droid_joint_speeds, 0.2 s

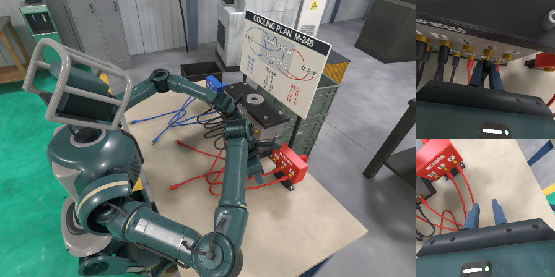R joints 111 57 -84 108 -94 102 70, 474 -285 228, 36 -14 -92, -35 -94 1, 28. L joints 105 13 -101 75 -106 70 65, 633 29 140, 58 -1 -82, -3 -100 -1, 16. Torso joints 324. Base. Camera 118 -634 808, 33 67 -67, 90 -44 1

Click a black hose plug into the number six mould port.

[0.00, 0.00, 0.00, -0.01, 0.00, 0.00, -0.01, 0.75, -0.04, -0.09, 0.01, -0.25, 0.03, -0.04, -0.16, 1.00, 0.000, 0.000, 0.000, 0.00]
